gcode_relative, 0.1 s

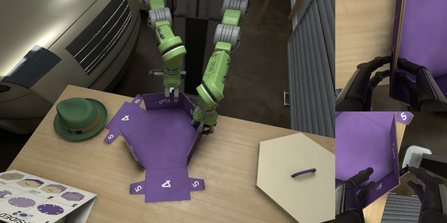R 505 3 172, -8 -8 -99, -96 -25 10, 79, tips 19 -47 147, 18 47 147, -18 47 147, -18 -48 147. L 606 168 85, 0 -1 -100, -14 -99 1, 0, tips 18 9 144, 18 -6 144, -18 -8 144, -18 7 144. Base. Camera 1042 181 868, -52 -20 -83, -27 96 -6

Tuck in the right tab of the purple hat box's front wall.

T1 G91 G1 X-7.3 Y2.9 Z0.8 A0.8 B0.4 C-3.8 S79.0
